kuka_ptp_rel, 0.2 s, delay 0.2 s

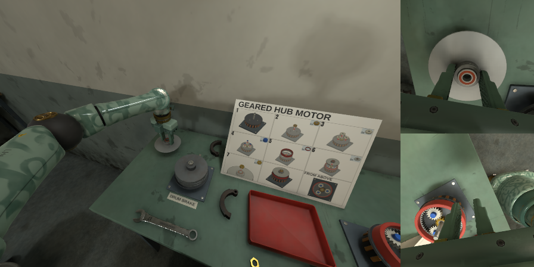R joints 113 125 -86 137 -135 135 -103, 205 -483 155, -1 -1 -100, -91 41 0, 21. L joints 93 33 -88 69 117 -104 49, 608 247 52, 0 1 -100, -33 -94 -1, 39. Torso joints 279. Base. Camera 175 15 483, 76 13 -64, 17 -99 0

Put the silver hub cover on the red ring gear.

L: PTP_REL {A1 4.06, A2 1.12, A3 -0.57, A4 6.28, A5 4.98, A6 -3.04, A7 5.51}
L: GRIP(29.3)
